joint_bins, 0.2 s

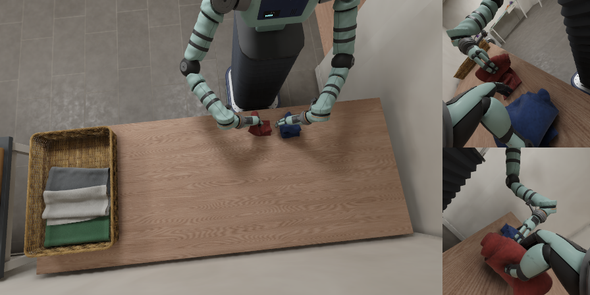R joints 36 39 -34 85 120 -74 -48, 469 -118 63, 2 33 -95, 4 94 33, 12, tips 12 25 105, 18 49 106, 3 50 105. L joints 42 18 -30 79 91 -98 -24, 478 50 37, 0 7 -100, 2 100 7, 81, tips 13 21 97, 18 -101 97, 3 -102 98. Torso joints 285. Base. Camera 792 -304 1186, -20 1 -98, 10 99 -1

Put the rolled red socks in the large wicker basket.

131 132 127 134 127 127 137 0 128 128 128 128 128 128 128 128 128 126 126 128 122 124 133 121 255 128 129 127 128 128 128 128 128 128 128 128 128 128
